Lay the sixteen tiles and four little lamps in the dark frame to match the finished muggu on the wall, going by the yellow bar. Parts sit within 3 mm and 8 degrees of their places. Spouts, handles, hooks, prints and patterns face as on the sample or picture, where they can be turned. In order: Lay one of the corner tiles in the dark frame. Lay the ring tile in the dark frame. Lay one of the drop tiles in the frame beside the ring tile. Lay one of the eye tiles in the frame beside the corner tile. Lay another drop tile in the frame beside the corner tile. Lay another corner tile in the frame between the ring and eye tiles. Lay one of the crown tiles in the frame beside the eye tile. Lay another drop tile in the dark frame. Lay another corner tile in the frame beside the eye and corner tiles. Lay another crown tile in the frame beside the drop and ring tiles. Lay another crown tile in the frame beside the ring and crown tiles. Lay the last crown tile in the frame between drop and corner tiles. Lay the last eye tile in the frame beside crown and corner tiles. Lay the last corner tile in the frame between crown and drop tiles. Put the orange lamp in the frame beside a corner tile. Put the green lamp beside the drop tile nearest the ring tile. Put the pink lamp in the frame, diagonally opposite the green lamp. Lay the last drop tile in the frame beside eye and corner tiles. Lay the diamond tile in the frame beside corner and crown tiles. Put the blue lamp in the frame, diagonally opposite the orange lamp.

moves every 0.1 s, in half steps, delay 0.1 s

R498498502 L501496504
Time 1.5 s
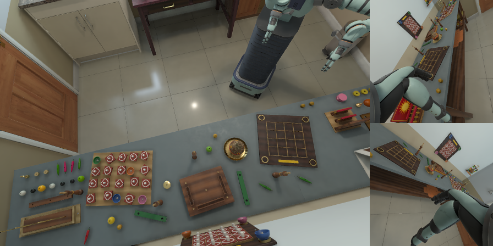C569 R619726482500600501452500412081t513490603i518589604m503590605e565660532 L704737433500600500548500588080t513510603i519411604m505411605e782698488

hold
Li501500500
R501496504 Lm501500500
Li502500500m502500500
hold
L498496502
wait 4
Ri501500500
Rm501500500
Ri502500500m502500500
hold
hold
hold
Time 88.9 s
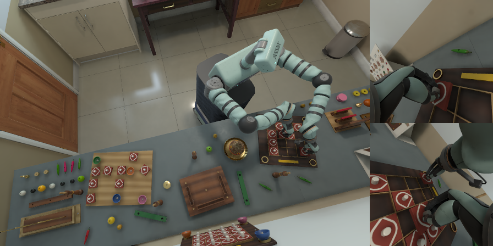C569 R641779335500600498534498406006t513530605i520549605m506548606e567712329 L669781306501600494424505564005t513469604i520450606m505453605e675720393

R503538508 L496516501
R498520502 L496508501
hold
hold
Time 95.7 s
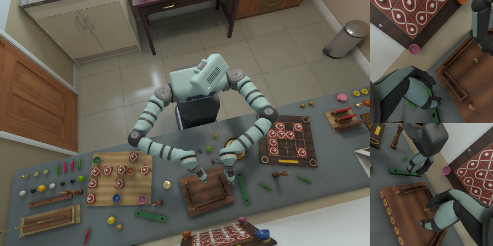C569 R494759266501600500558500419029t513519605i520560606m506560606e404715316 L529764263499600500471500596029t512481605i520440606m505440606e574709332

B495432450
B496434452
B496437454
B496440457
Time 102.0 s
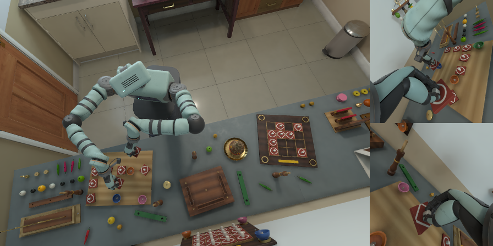C569 R387754258500600500510500401006t513531605i520550605m506549605e332712336 L413734299500600500545500589005t512472605i521454607m505454605e499691323

Li498508497m500502499
L498498502
L496498503
hold
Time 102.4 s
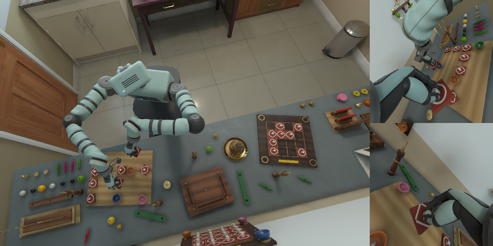C569 R387754258500600500510500401006t513531605i520550605m506549605e332712336 L413734299500600500545500589005t512472605i521455606m505454605e499691322

R499496504
hold
hold
R500496502 B500502501
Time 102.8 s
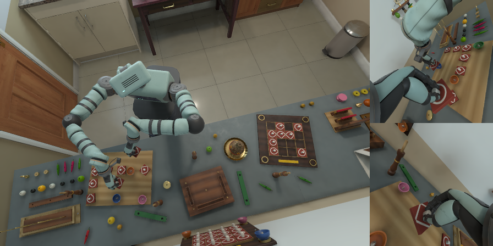C569 R386754258500600500510500401006t513531605i520550605m506549605e332712336 L413734299500600500545500589005t512472605i521455606m505454605e499691322

B500508506
B501516514
L508498501500500502500 B501525522
Lt504490497 B500533528
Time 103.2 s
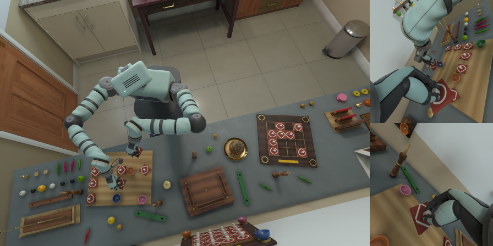C569 R395754256500600499513499401006t513531605i520550605m506549605e342712331 L420734298500600500542500591005t512472605i521455606m505454605e510692324

L509496503 B500541534
B501548540
B500553545
B500558549
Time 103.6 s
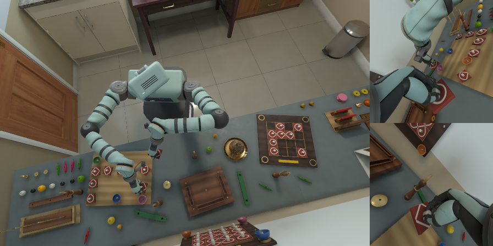C569 R434754251500600500524500403006t513531605i520550605m506549605e374712319 L454734296500600500532500595005t513472605i521455606m505454605e541691332

B500563553
Ri500496499 Li497509496 B499566556
B499568558
R501494506500500500500 B499569559
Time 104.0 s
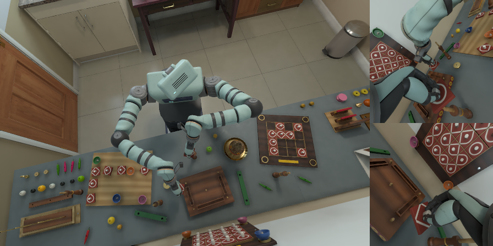C569 R490754252500600500540500408006t513531605i520550605m506549605e421712308 L503734299500600500516500599004t513472605i521455606m505454605e584691350

B499569558
B499568557
B499565555
B500561552
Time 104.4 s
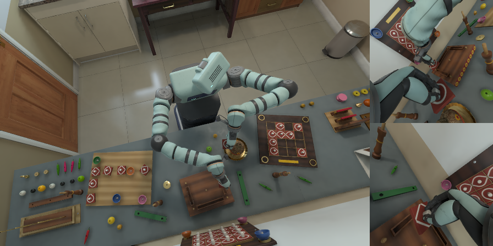C569 R551754263500600500556500417006t513531604i521550605m506549605e471712306 L555734311499600500498500600005t513472605i521455606m505454605e624691376

B500557549
B500552544
B500546539
B500539533
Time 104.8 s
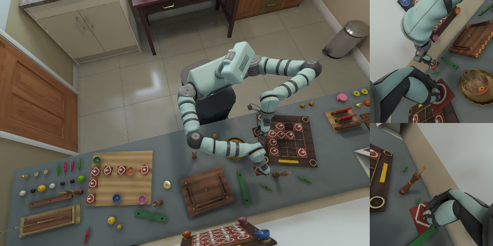C569 R597754280500600500567500426006t513531604i521550605m506549605e510712310 L595734328499600500484500599005t513472605i521455606m505454605e652691400

Lt503490497m500501500 B500531527
B501523520
B501515512
hold
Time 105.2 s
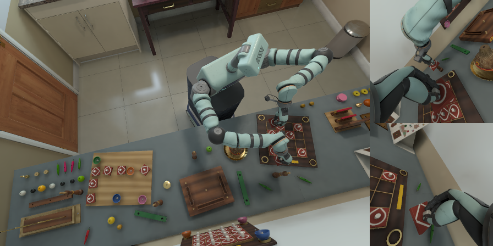C569 R620753291500600500572500431006t513531604i521550605m506549605e528712314 L614734339499600499476501597005t513472605i521455606m505454605e664691413

hold
R494496501
hold
hold
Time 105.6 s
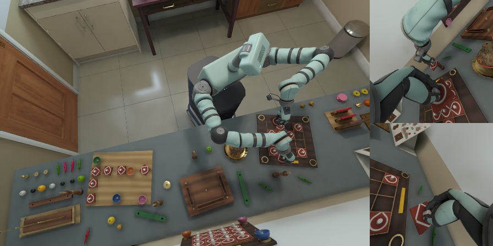C569 R620754291500600500573500431006t513531604i521550605m506549605e529712314 L614734339500600500476500597005t513472605i521455606m505454605e664691413

R512506512500504500500 L510516511498504502500
R521516521500510500500 L517538518498508502500
R535526533498518500500 L528562524497512505500
R544534540498522500500 L535578529497516505500
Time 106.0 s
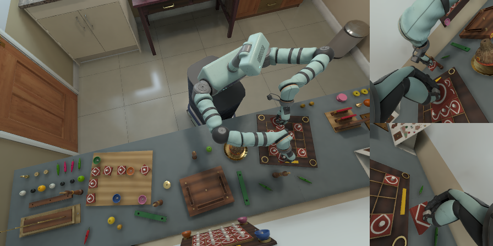C569 R624756294500600500569500427006t513531604i521550605m506549605e534712316 L617740342498600498480501598005t513472605i521455606m505454605e670698417

R549540545500524500500 L537584533495516505500
R550544547498526500500 L535586531495516507500
R543552544498526500500 L531590530495518507500
R536558535498524500500 L528592526495518505500
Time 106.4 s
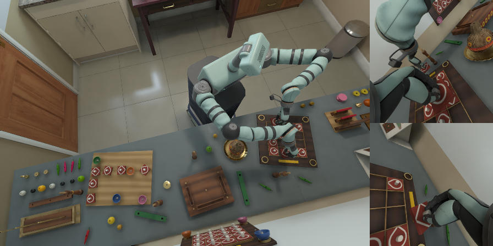C569 R635767303499600499554500416006t513531604i521550605m506549605e549716323 L625760348493600495492504600005t513472605i521455606m505454605e679713428

R524562523500522500500 L521590521495516505500
R510562513500518498500 L514584514497514505500
R501548506498510498500 L505566507498510502500
R498532502 L498546502
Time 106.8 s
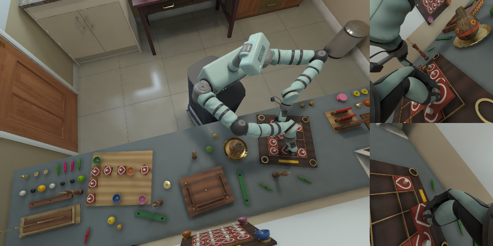C569 R640781308499600499540499408006t513531604i521550605m506549605e557723327 L630779352489599493504507600005t513472605i521455606m505454605e682724434

R496514501 L496522501
R496502501500500500500
R496496503
hold
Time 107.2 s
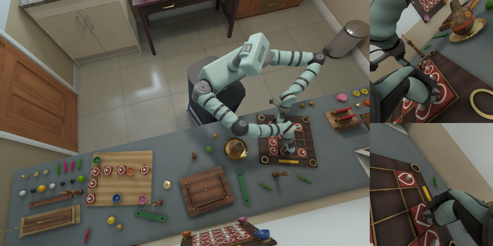C569 R640784308499600498540499408006t513531604i521550605m506549605e557724328 L629784352489599493505508600005t513472605i521455606m505454605e682726434

Rt502508497m499496498
hold
hold
R494498501500504498500 L494498499497502494500
